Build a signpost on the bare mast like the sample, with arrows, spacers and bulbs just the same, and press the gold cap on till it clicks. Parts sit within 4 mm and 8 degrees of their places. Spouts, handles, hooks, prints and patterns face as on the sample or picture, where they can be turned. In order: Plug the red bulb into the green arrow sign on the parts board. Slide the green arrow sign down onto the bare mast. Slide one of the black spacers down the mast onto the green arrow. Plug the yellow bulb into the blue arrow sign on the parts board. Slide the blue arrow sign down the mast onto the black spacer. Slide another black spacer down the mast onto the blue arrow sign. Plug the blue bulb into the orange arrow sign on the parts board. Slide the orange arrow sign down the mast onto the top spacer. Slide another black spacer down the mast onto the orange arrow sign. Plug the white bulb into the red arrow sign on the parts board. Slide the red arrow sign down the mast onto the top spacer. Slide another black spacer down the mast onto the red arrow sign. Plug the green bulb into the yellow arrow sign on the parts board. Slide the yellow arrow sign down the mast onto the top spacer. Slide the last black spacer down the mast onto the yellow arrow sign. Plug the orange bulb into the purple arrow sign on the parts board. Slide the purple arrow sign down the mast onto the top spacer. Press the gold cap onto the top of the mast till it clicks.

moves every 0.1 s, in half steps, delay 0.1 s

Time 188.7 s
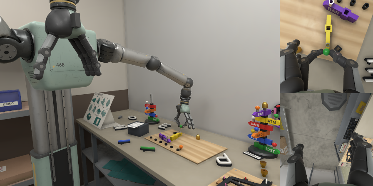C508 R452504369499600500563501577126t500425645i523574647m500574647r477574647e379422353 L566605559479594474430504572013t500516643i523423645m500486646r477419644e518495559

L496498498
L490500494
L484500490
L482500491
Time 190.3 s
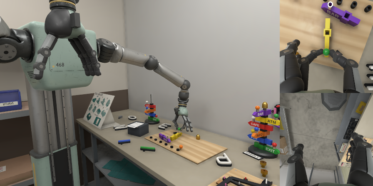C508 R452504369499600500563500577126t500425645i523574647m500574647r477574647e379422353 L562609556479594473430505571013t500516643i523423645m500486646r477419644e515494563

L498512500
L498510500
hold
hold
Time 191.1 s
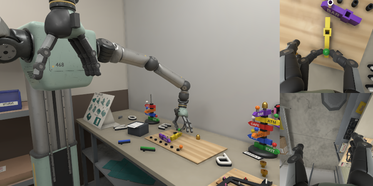C508 R452504369499600500563500577126t500425645i523574647m500574647r477574647e380422353 L562610556480594473430505571013t500516643i523423645m500485646r477419644e516496562

L498498498m500499500
Lt500501500
hold
Lt500503500i500498499m500498500r500499499
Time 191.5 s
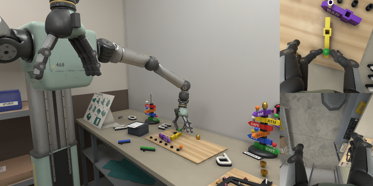C508 R452504369499600500563500577126t500425645i523574647m500574647r477574647e379422353 L562610556479594473430505571018t500518644i523423645m500483647r477419644e516496562

L496496500t500507500i500491495m500493499r500492495
L496486500t500509501i500486493m500492500r500487492
L494476498502500500500t500506501i500482490m500495500r500485491
L488478494506500498500t500502501m500499500r500487491
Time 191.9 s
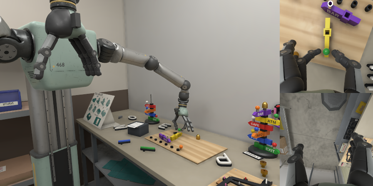C508 R452504369499600500563501577126t500425645i523574647m500574647r477574647e379422353 L562609556479594473430505571028t500523644i523415641m500478646r477413640e516495563

L482486489510498494500i500490492r500491493
L475496479516496490500i500494495r500494495
L473504469516496488500
L477508475512496490500
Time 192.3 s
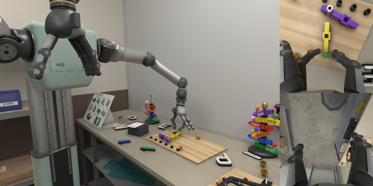C508 R452504369499600500563501577126t500425645i523574647m500574647r477574647e379422353 L559607552485597482429502571032t500526645i523401632m500476646r477399631e511488570

L486510486506498496500
L492510494504500498500i500499499
L494506496502500500500i500499499
L496502500
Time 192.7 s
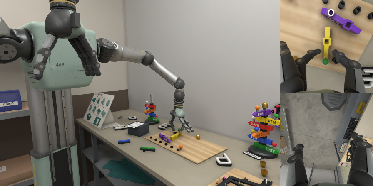C508 R452504369499600500563500577126t500425645i523574647m500574647r477574647e379422353 L556609550489598486428501570031t500526645i523398630m500476646r477398630e510486572

L496498500502500502500i500498498
hold
hold
hold
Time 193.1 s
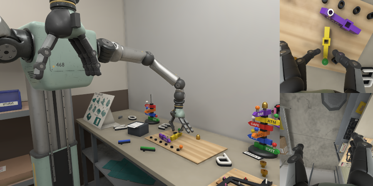C508 R452504369499600500563500577126t500425645i523574647m500574647r477574647e379422353 L556610550488598488428500570031t500526645i523399631m500476646r477398630e510487571

hold
L498508498i500499499m500501500
L498516498500498500500t500495499m500508498r500501501
L498522498t500499500i500498498m500501500r500500499
L498522500t500496499i500498498m500505499r500501500
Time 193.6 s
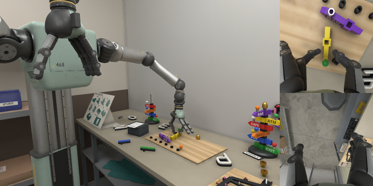C508 R452504369499600500563501577126t500425645i523574647m500574647r477574647e379422353 L556612549487598488428500569029t500525645i523400631m500478646r477398630e511488571

L498520500t500500501i500497497m500497501r500499499
L496514500m500498501
L496506500r500497498
Lr500496496
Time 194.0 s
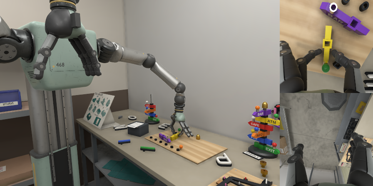C508 R452504369499600500563501577126t500425645i523574647m500574647r477574647e379422353 L556616549487598488428499569026t500523645i523400631m500479646r477401632e512491569

L498498500r500498498
hold
Lt500497500i500498498m500502500
Lt500494500m500505500
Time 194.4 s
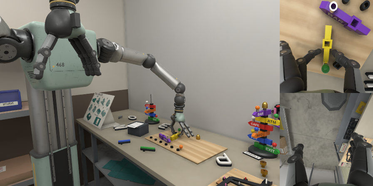C508 R452504369499600500563500577126t500425645i523574647m500574647r477574647e379422353 L556617549487598488428500569027t500524645i523400631m500478647r477398629e512491568

hold
L496498500t500494500i500497497m500505500
Lt500494500m500505500
Lt500494500m500505500
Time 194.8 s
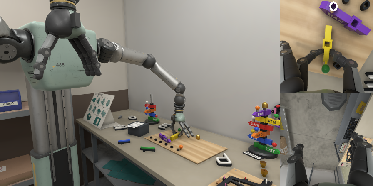C508 R452504369499600500563501577126t500425645i523574647m500574647r477574647e379422353 L556617549487598488428500569016t500517645i523401632m500484647r477398629e512491568

Lt500494500m500505500
Lt500493497i500497497m500510496r500501501
Lt500481490i500500499m500529484r500505504
Lt500471481i500502502m500543469r500506505
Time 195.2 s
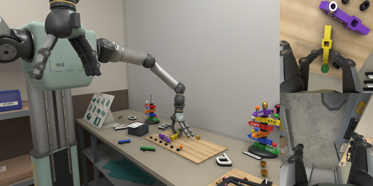C508 R452504369499600500563500577126t500425645i523574647m500574647r477574647e379422353 L556617550487598488428500569010t500514645i523401633m500486647r477398630e512491569

L498496500t500468479i500505504m500546465r500506505
L498482500t500469480i500505504m500547465r500506505
L496466500t500470481i500505504r500506505
L496452502i500504503r500507505
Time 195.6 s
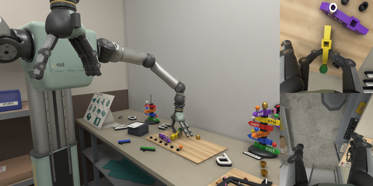C508 R452504369499600500563501577126t500425645i523574647m500574647r477574647e379422353 L556615549487598488428500569008t500512644i523407637m500486646r477405636e512491569

L494442508500502498500i500503502r500506504
L495444524500510498500
L489450544500518500500m500547464r500504502
L486448562500528502500i500502501r500504502
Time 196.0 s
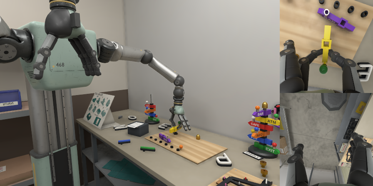C508 R452504369499600500563500577126t500425645i523574647m500574647r477574647e379422353 L555604553488599489431500573008t500512644i523411640m500486646r477412640e508484574

L484440576500536500500r500504502
L478432587500540500500i500502501r500505502
L472428589498540502500i500503502r500505502
L471424591500540500500
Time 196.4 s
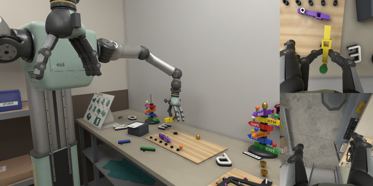C508 R452504369499600500563501577126t500425645i523574647m500574647r477574647e379422353 L552591571485599492454500589008t500512644i523413641m500486646r477418643e502476579

L468424587500538500500t500470482i500503502r500504502e463468525
L466424583500538500500i500501500e467468519
L466422583500540500500e468460515
L462420585500540502500e472452509
